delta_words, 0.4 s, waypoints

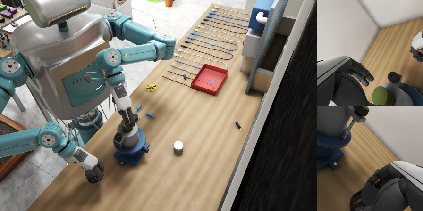R -274 853 461, 0 100 1, 90 0 -43, 40, tips 16 19 124, 24 71 125, 3 75 126. L -147 702 593, 0 100 1, -49 -1 87, 54, tips 15 -12 124, 21 -82 126, 4 -81 125. Camera 920, -2 73 68, 100 3 0

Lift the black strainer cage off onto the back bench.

R left 6 down 35 near 6 tipnear 1 ccw 1 close 14t501509498i499494498m501495499 L right 0 tipaway 0 open 1t500500500i500501500m500500500
